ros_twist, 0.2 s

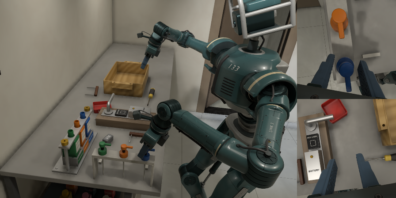R 417 -334 275, 37 -8 -93, -21 -98 0, 35. L 475 211 155, 30 -20 -93, -57 -82 -1, 42. Base. Camera 595 910 748, -15 -87 -47, -99 14 6

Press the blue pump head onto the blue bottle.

right_twist: {linear: {x: 0.000, y: 0.000, z: 0.000}, angular: {x: 0.00, y: 0.00, z: 0.00}}
right_gripper: {position: 0.035}
left_twist: {linear: {x: 0.000, y: 0.000, z: 0.000}, angular: {x: 0.00, y: 0.00, z: 0.00}}
left_gripper: {position: 0.002}
cmd_vel: {linear: {x: 0.000, y: 0.000}, angular: {z: 0.00}}
